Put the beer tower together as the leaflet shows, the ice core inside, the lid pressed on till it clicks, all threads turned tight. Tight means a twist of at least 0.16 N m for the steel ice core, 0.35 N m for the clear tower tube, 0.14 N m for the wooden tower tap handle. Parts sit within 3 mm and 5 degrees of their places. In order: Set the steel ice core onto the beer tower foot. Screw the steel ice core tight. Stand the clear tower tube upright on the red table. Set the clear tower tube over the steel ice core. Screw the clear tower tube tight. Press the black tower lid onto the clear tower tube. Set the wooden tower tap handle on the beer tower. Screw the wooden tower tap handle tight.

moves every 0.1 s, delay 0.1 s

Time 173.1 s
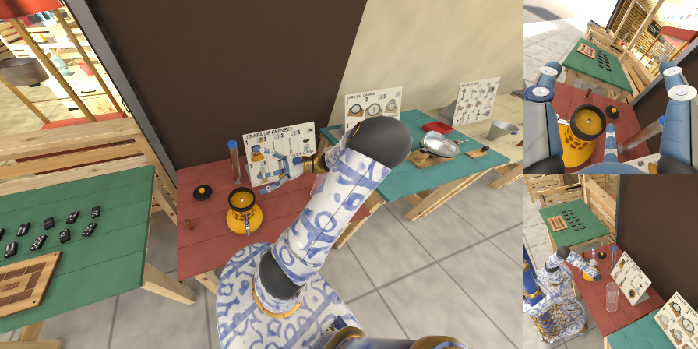C548 R500611355401507486485499599142t500418647i571541647m429541647e551545312

hold
R500497500
R500491500e500491500
R500482500e500482500
R500475500e499476499
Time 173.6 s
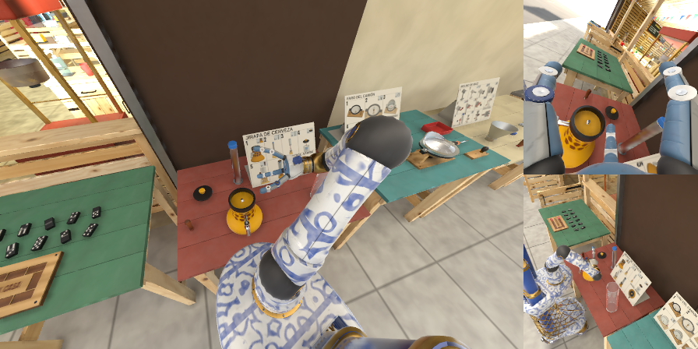C548 R500611355401507486485499599142t500418647i571541647m429541647e550545312

R500473500e498476498
R500475500e498477499
R500478500e500479500
R500481500e501480501
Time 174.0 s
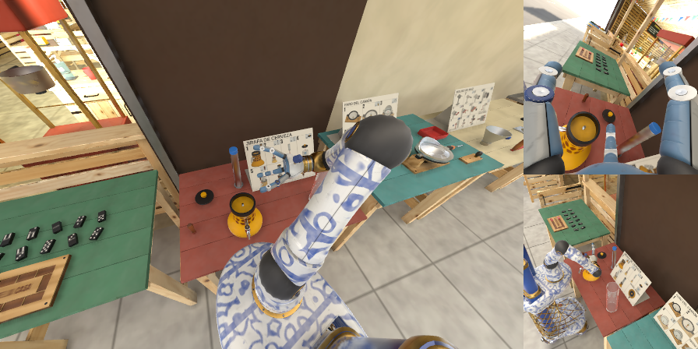C548 R500609355401507486485499599142t500418647i571541647m429541647e550544311

R500485500e504482503
Re504490503
hold
hold
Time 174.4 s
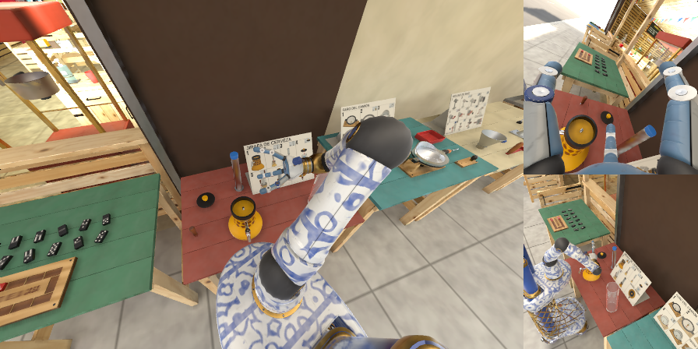C548 R500612355401507486485499599142t500418647i571541647m429541647e551546312

hold
hold
R500490501501501497500
R499480503503502492500
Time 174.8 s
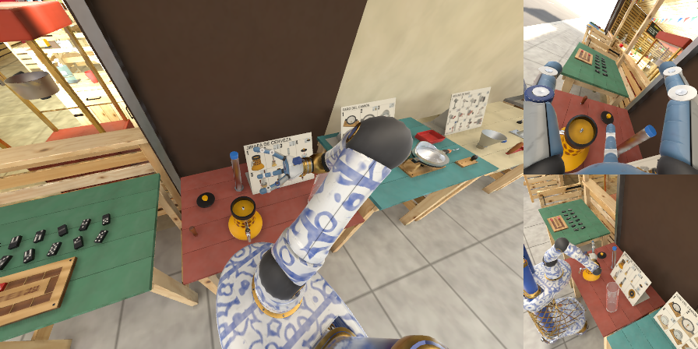C548 R500610355401509486486498599142t500418647i571541647m429541647e549544311

R498473509507503482500
R497471516511505472500
R495471520519506464500
R494473520525504461500
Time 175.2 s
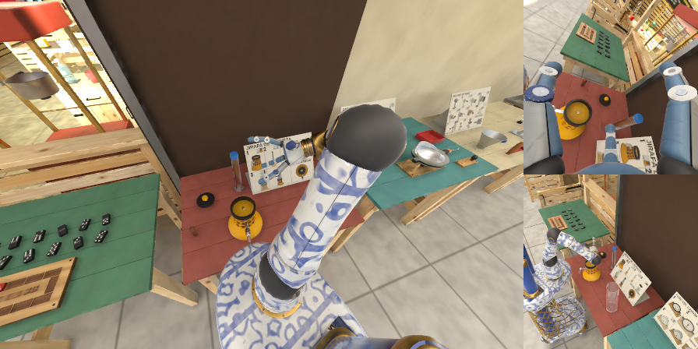C548 R499600362411545497489487599142t500418647i571541647m429541647e530532297

R494476519528502459500
R494479520529500459500
R492480520529497459500
R492481522529495459500e454504463
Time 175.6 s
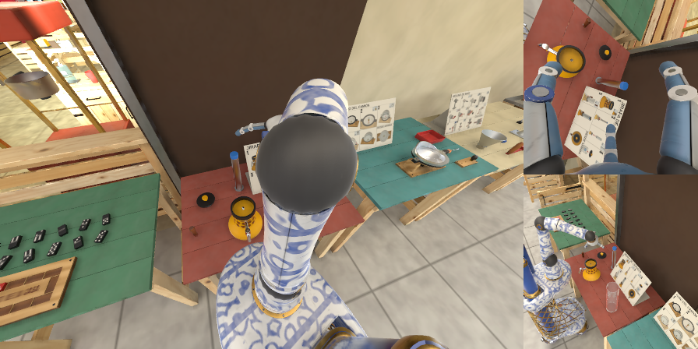C548 R498592371450584523472459587142t500418647i571541647m429541647e507529279

R491481526528491459500e462506471
R489483530525485462500e475505484
R486485540521475467500
R483489546515468472500
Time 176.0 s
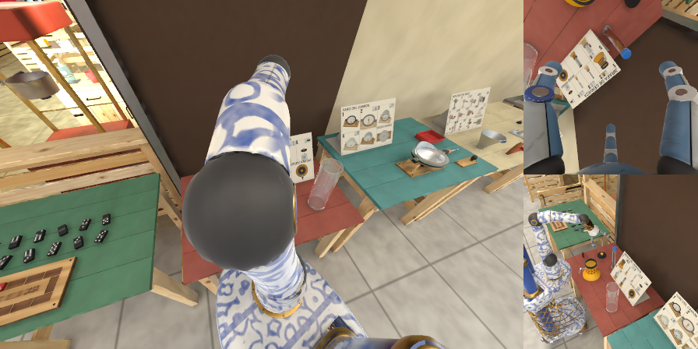C548 R496585385488587549431458559142t500418647i571541647m429541647e498530273

R478499549511462475500
R473511546510459477500
R469523541509458478500
R467531536508458477500
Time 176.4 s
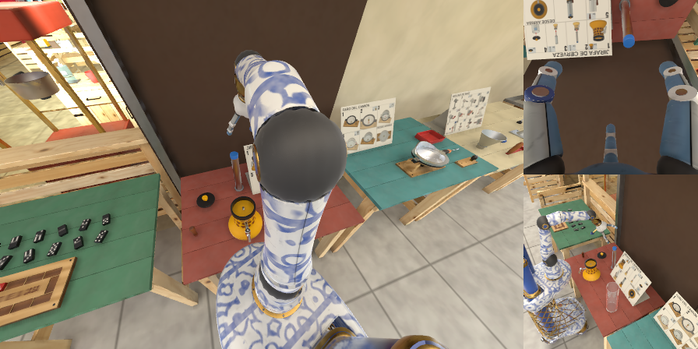C548 R485588404488583554402483505142t500418647i571541647m429541647e515530292

R467538532505457478500
R468542528500456480500
R471543524491458482500
R475544521484461482500
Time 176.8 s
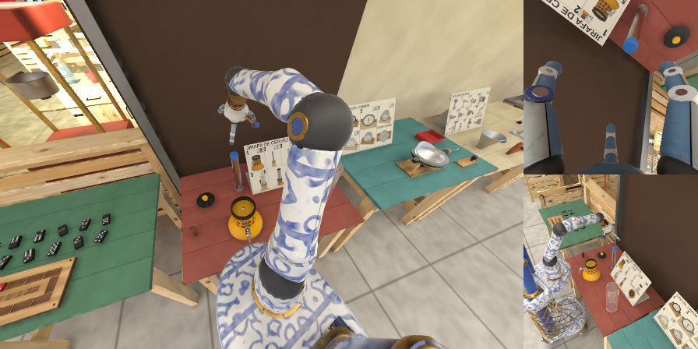C548 R472603416482588544416510446142t500418647i571541647m429541647e524540319

R479546517480465482500
R484545512480469483500
R490545507482472485500
R495544504486476487500
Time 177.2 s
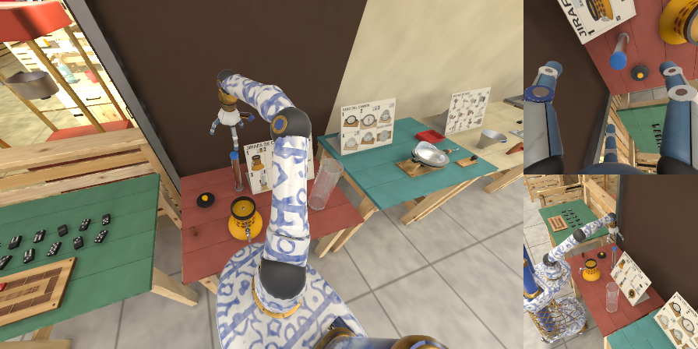C548 R465621420493599509452505412142t500418647i571541647m429541647e514562346

R498535502491482491500
R499524500496488495500
R500513499499494499500
R501504500500498500500
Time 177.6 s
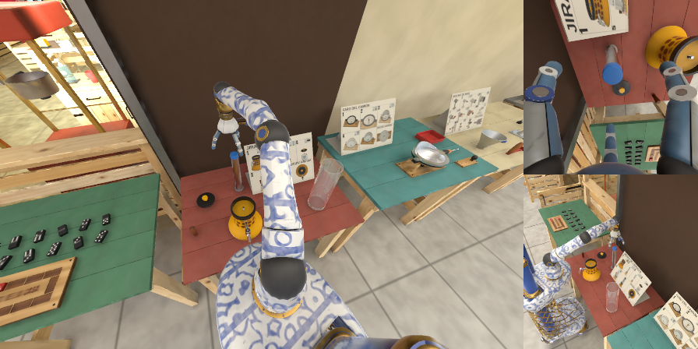C548 R465633420500600500470500405142t500418647i571541647m429541647e508571352

hold
hold
hold
hold
hold
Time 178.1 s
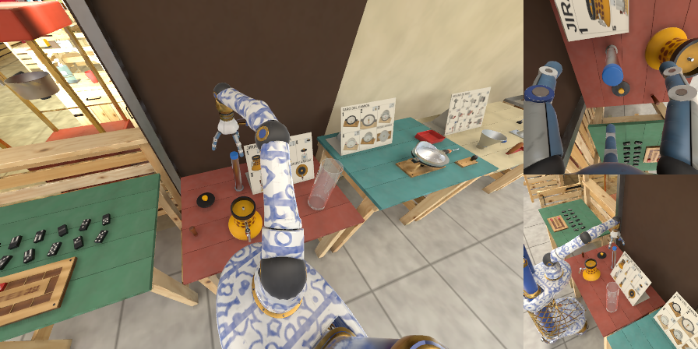C548 R465633421500600500470500404142t500418647i571541647m429541647e508571352

R502506500
R505512500
R506519501
R506524501e510507504
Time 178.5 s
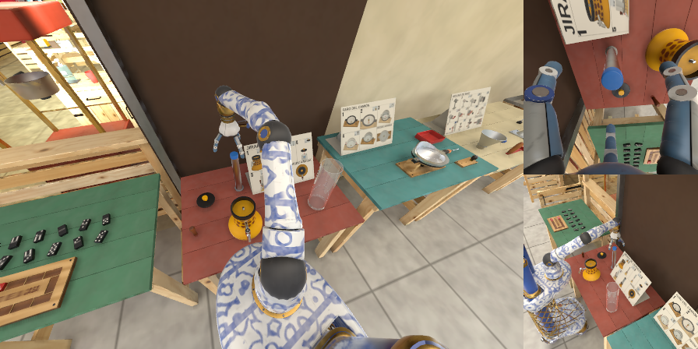C548 R467637421500600500471500404142t500418647i571541647m429541647e510572352

R504526501
R502526500
R500523500
R500519500
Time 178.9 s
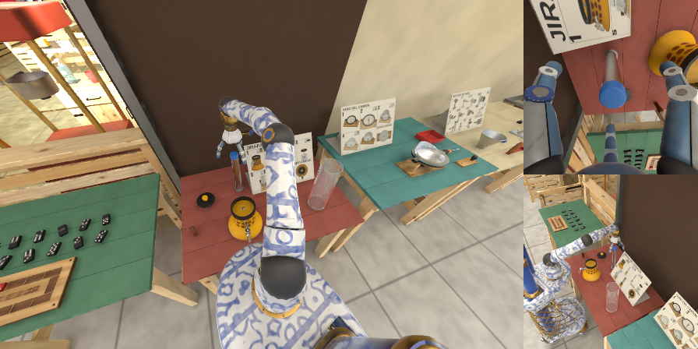C548 R468648421500600500471500404142t500418647i571541647m429541647e512575354

R500514500
R500509500
R500505500
hold
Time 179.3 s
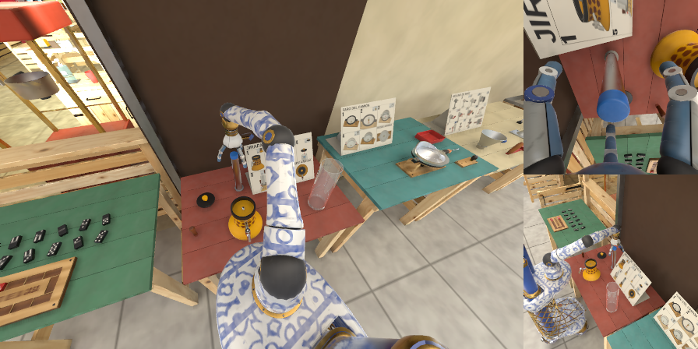C548 R468652421500600500471500404142t500418647i571541647m429541647e513577355

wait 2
Rt500505500i495497500m505497500
Rt500511500i490494500m510494500
Rt500511500i490494500m510494500
Rt500510500i491495500m509495500
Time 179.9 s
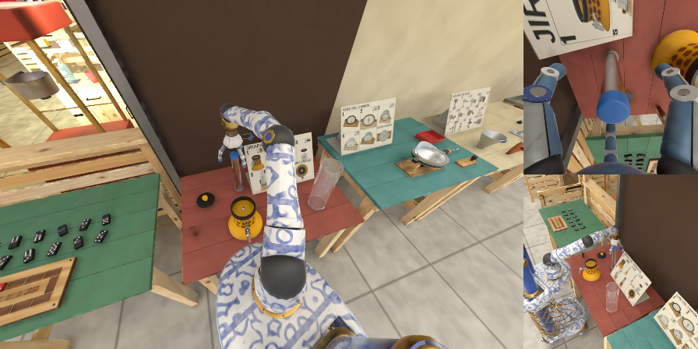C548 R468652421500600500471500404127t500428647i562536647m438536647e513577355

Rt500507500i491495500m509495500
Rt500505500i491495500m509495500
Rt500505500i491495500m509495500
Rt500506500i491495500m509495500
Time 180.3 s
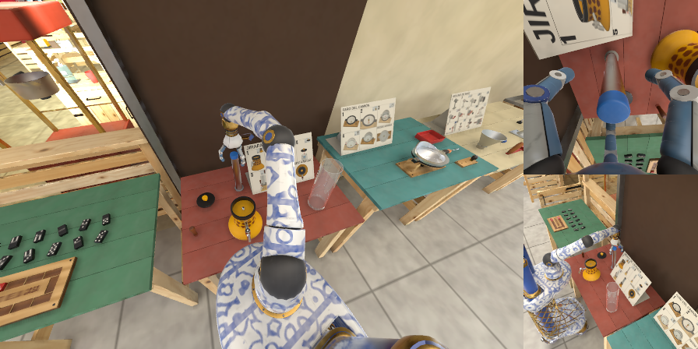C548 R468652421500600500471500404106t500436647i552530647m448530647e513577355

Rt500508500i490494500m510495500
Rt500508500i490494500m510494500
Rt500508500i490494500m510494500
Rt500508500i490494500m510494500
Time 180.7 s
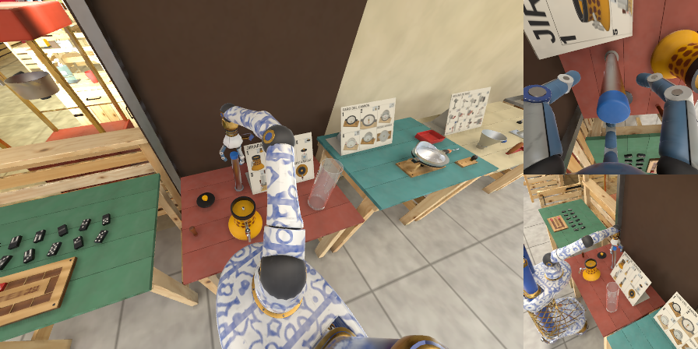C548 R468652421500600500471500404082t500445647i540523647m460523647e513577355

Rt500508500i490494500m510494500
Rt500508500i489494500m511494500
Rt500511500i489494500m511494500
Rt500512500i489494500m511493500
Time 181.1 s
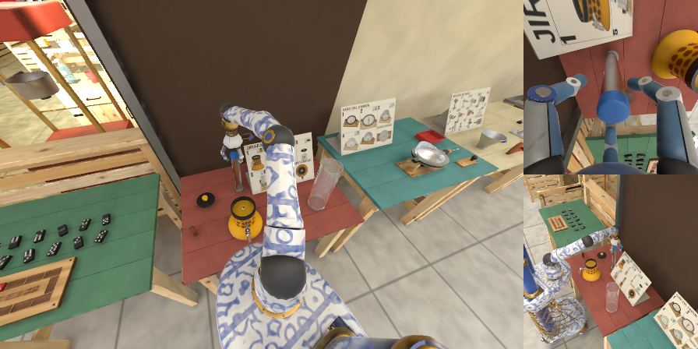C548 R468652421500600500471500404057t500456647i528516647m472516647e513577355

Rt500513499i489493499m511493499
Rt500513499i494497499m501500499
Rt500513500i499500499
Rt500512500
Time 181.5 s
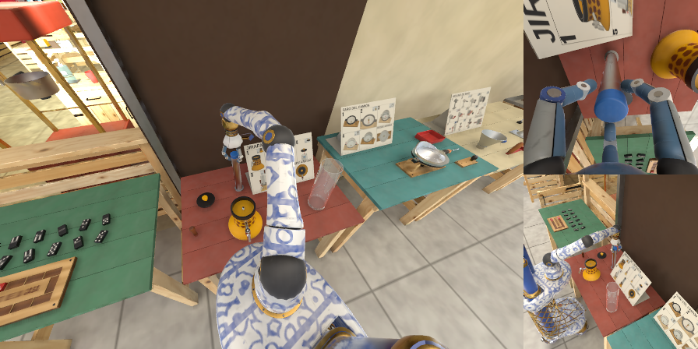C548 R468652421500600500471500404039t500472646i523512647m474514647e513577355

Rt500500499i494497498m507497498
Rt500502497i486492495m514492495
Rt500508495i479487490m522487491
Rt500514494i476488488m524488489
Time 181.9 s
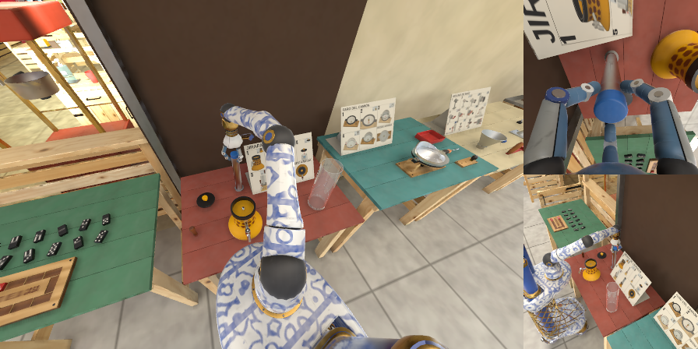C548 R468653421500600500471500404034t500474645i522510647m476511646e513577355

Rt500514494
Rt500515494
Ri476490487m524489488
Rt500515493
Ri475489486m525488487
Rt500515493
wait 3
R500498500
hold
hold
R501489499
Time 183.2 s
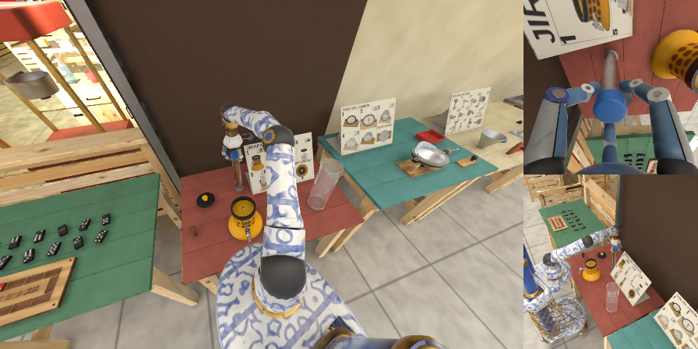C548 R468653421500600500471500404034t500475645i522510646m477511646e513577355

R501478497
R503466491500498500500
R505457485500495500500
R509451477500492500500
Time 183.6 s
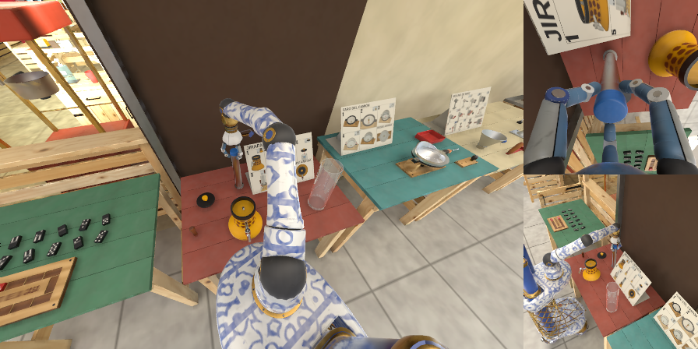C548 R469643419500600500472500404034t500475645i522510646m477511646e515570351

R510450470500490500500e519467476
R512451466500489500500e520467473
R512451465500488500500e518469471
R512453464500488500500
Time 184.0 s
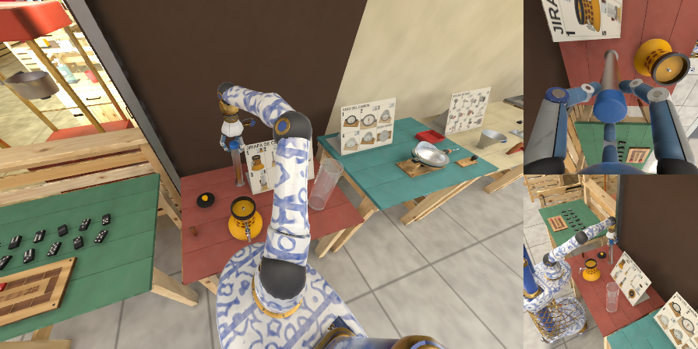C548 R473623407500600501486501401034t500475645i522510646m477511646e523555339

R511455461499487500500t500514494i475488486m525487486
R511457458499487499500
R511459456499487499500
R511465452499487500500
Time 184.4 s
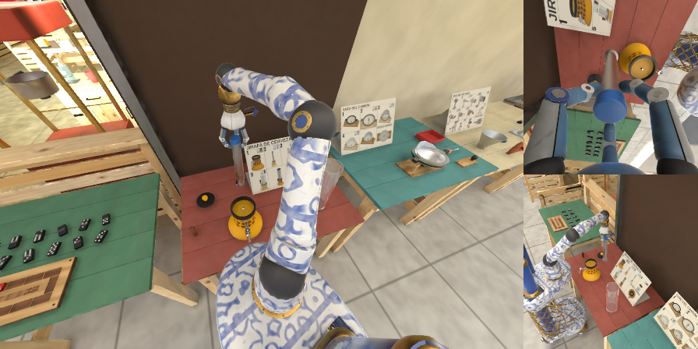C548 R477605390500600502504502400034t500475645i521510646m476511646e528543323

R510473449499488500500
R508485449499489500500e506479450
R505497453499491500500e506485455
R504511462499493500500
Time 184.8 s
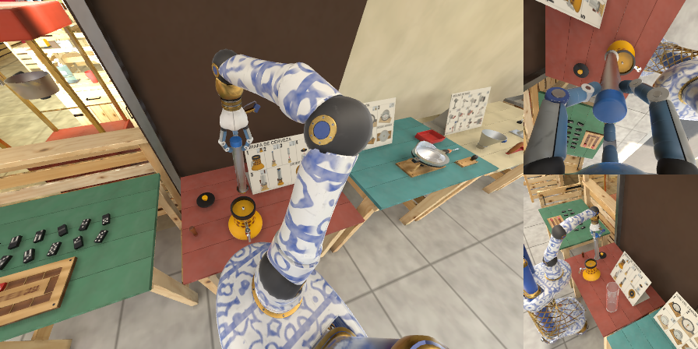C548 R481596370500600502521502402034t500475645i521510646m476511646e531534302

R503519471499494500500
R501521484499495500500
R501518494499497500500
R500511499
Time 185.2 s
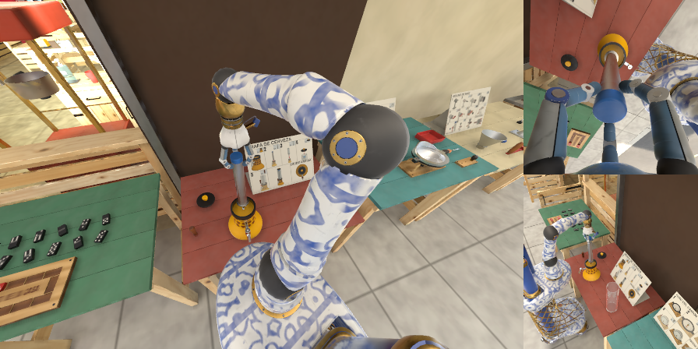C548 R481604360500600502528502404034t500475645i521510646m476511646e534533298

hold
hold
hold
Ri476487486m525487486
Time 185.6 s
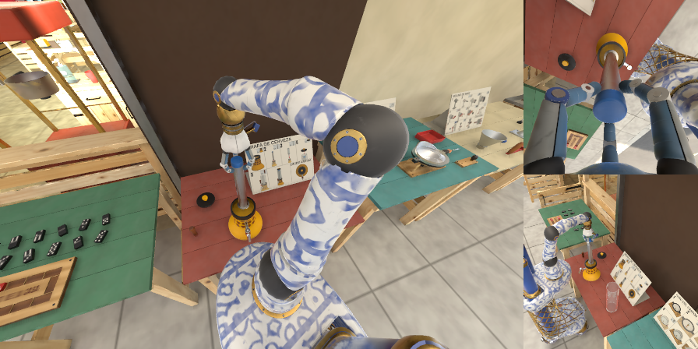C548 R481606360500600501529501404034t500475645i521510646m476511646e534534298

hold
hold
R499502500499500500500
R499505499
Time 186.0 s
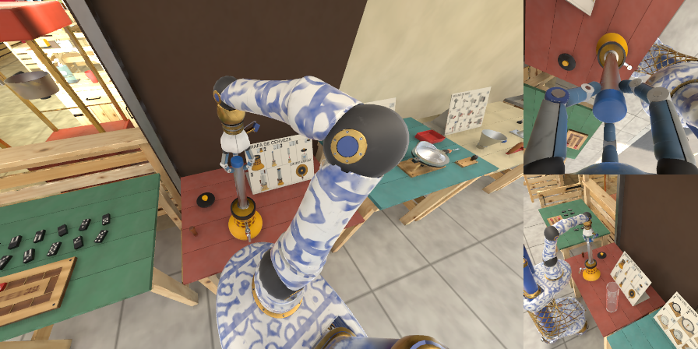C548 R481606360500600501529501404034t500475645i522509646m477511646e534534298

R499506499
R500505499
R500503500
hold
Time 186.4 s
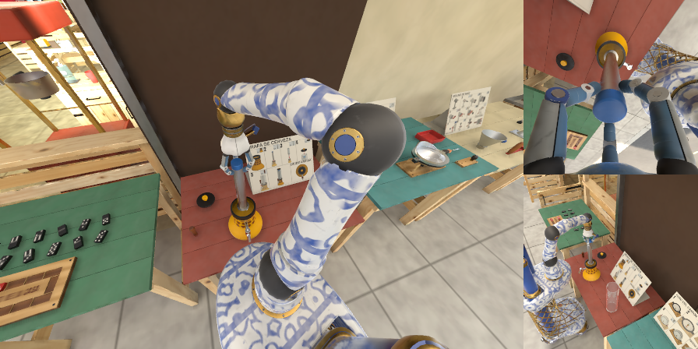C548 R481609360500600500529500404034t500475645i522509646m477511646e534534299

hold
hold
hold
hold
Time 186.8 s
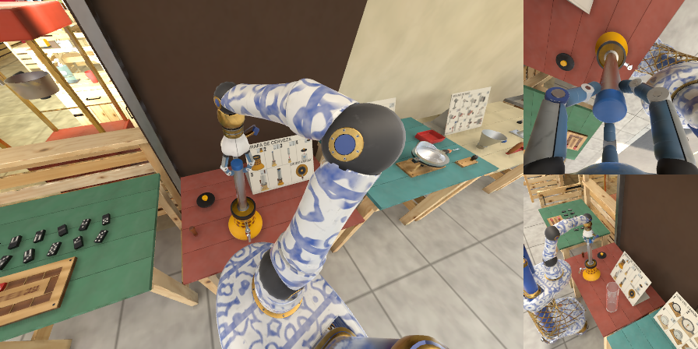C548 R481610360500600500529500404034t500475645i522509646m477511646e534534299

hold
R500500499
R499501499
R499501499499500500500
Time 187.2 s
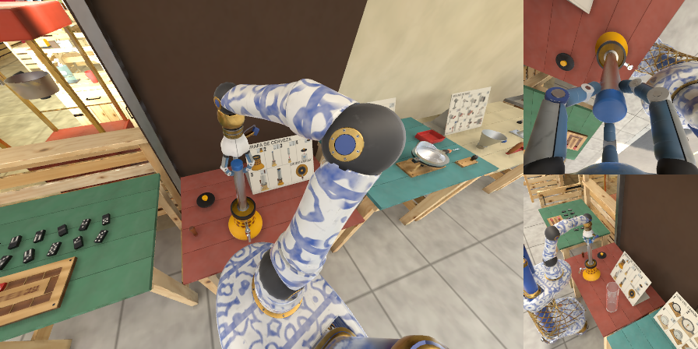C548 R481610360500600500529501404034t500475645i522509646m477511646e534534299

R500500500
R500500500
R501500500
Rt500514494i475487486m525486486
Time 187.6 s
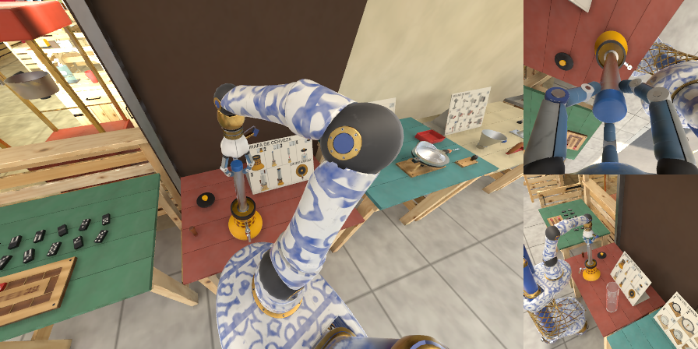C548 R481611360500600500529500404034t500475645i522509646m477511646e533534300

R500500500
R500500500
R500501500e497498498
R500501500
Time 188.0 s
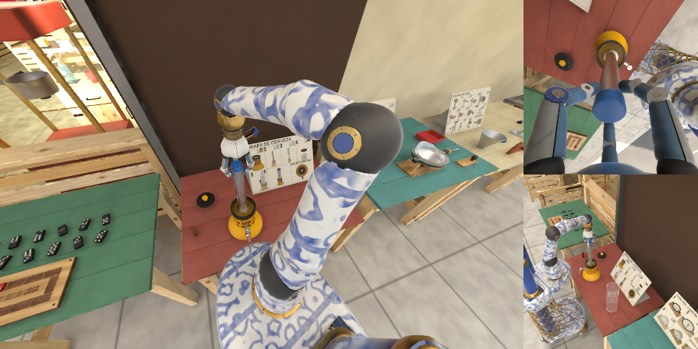C548 R481612360500600500529500404034t500474645i521509646m476510646e533534300

R500501500
hold
hold
hold
R500501499
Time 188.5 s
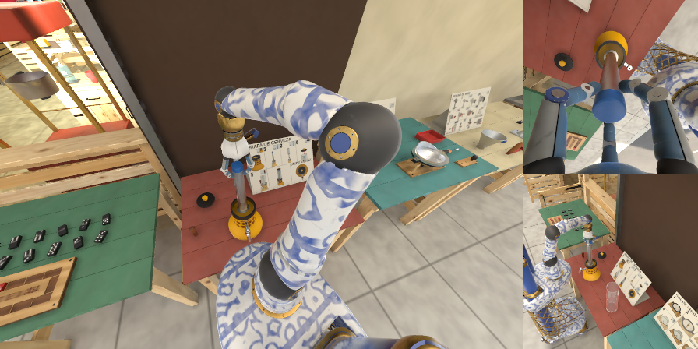C548 R481612360500600500529500404034t500474645i521509646m476510646e533534300

R500503499
R500503500
R499501500500504500500
R499501500500523500500
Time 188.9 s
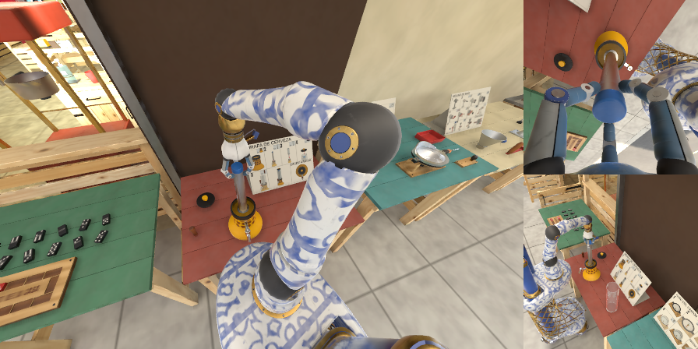C548 R481614360500600500527500404034t500474645i522509646m477510646e532534300

R498501499500543499500
R497501500499554499500e460490477
R497501500499557500500
R497501501500557500500
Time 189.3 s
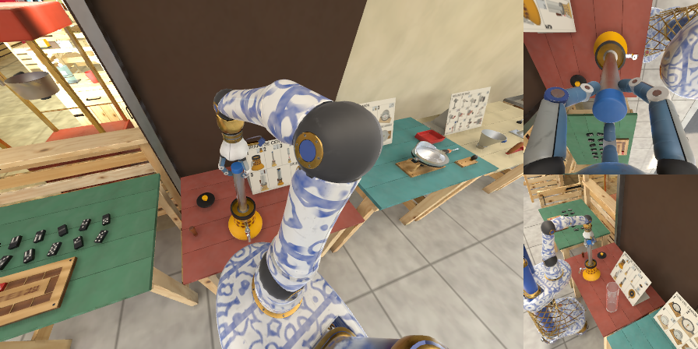C548 R480613360500600500459500409034t500474645i523507646m478510646e518530291

R497501501500557500500m522486487
R496500501499558500500
R497500502499558500500i472491486
R497501502499557500500
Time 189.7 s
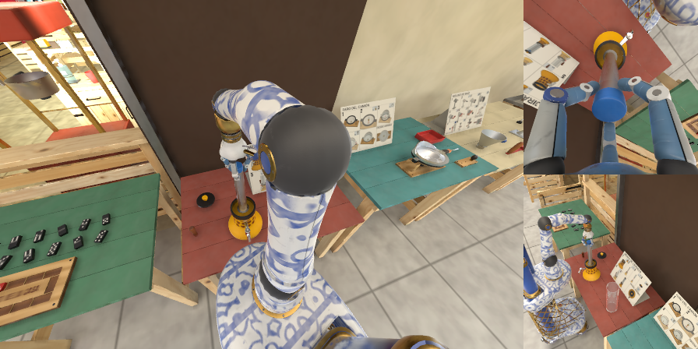C548 R480613360501600500405501469034t500473646i524506646m478509646e512529289

R497501503499557500500
R497501503499557500500
R497501504500557500500t500515494i473492486m522487487
R498501504500556500500
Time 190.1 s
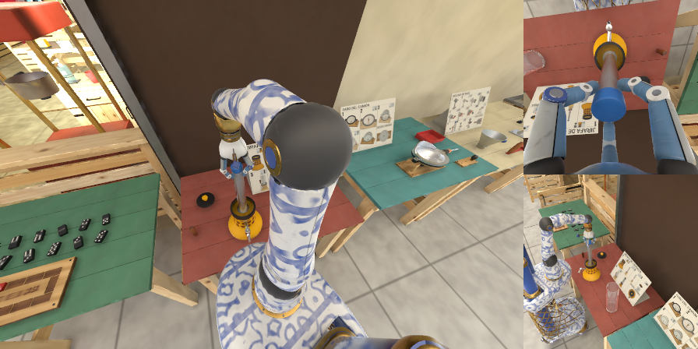C548 R479613360502600499412502548034t500472646i523506646m477508646e513529291

R499501504500557501500
R499501504500558501500t500517494i475493487m522489488
R499500503500557500500
R500500504500557500500
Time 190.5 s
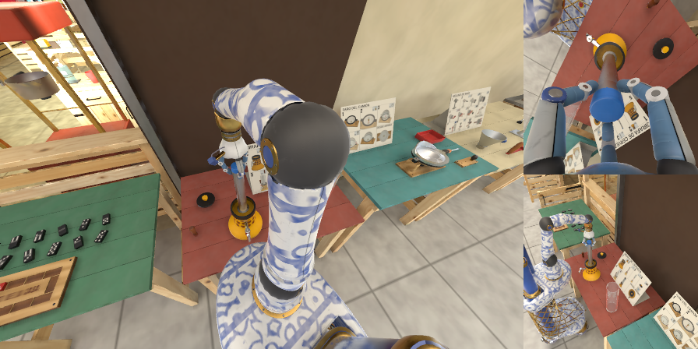C548 R480614361501600498475502597035t500471646i520507646m476506646e512529291

R501501503500558500500t500519493i477491487m524490487
R501501503500557500500
R501500503500557500500i479490488m526490487
R501500502500557500500
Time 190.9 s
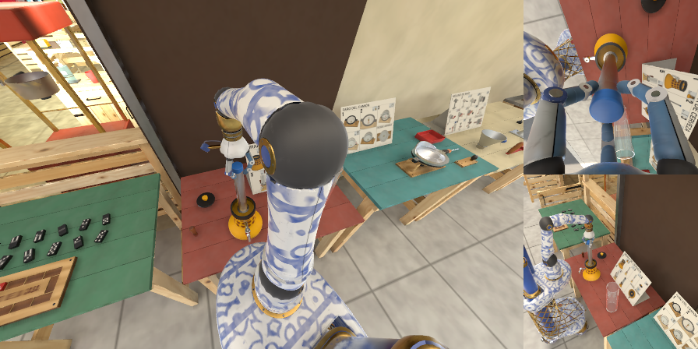C548 R480614361500600498554502584034t500472646i519508646m475506646e512529291

R501500501500557500500
R501500501500557500500
R501500501500557500500
R500500501500558499500t500517494i480487488
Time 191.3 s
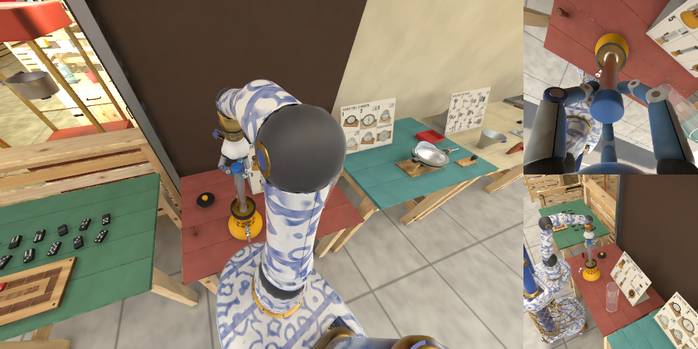C548 R481614361499600498598501519034t500473646i519508646m474507646e511529289

R500500501500554499500
R500500501500534500500
R500500501500514500500t500516494i480486487m527489486
hold
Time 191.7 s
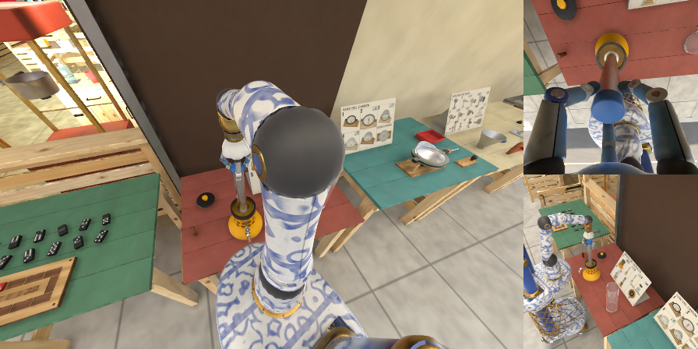C548 R481614360499600499595500467034t500474646i520508646m475509646e510529288

hold
R500502502t500512496i484489491m521491491
Rt500504499i494496498m507496498
Rt500499500i501500500m499500500
Rt500499500i501500500
R500502502t500498500i502500500m499501500
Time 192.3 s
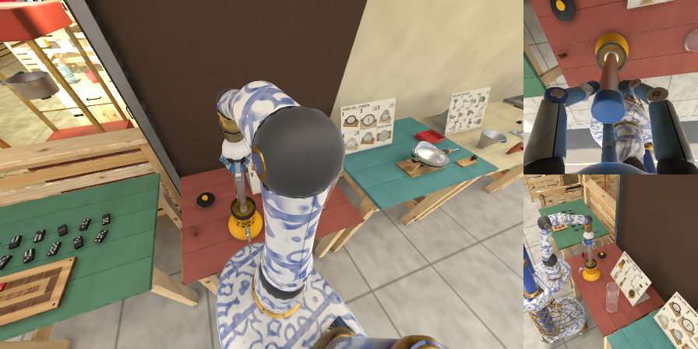C548 R481614360499600499594500467038t500472646i521509646m472510647e510529288

Rt500498500i502501500m500501500
Rt500494500i506504500m497503500
Rt500494500i508507500m497506499
Ri507507500m497507499
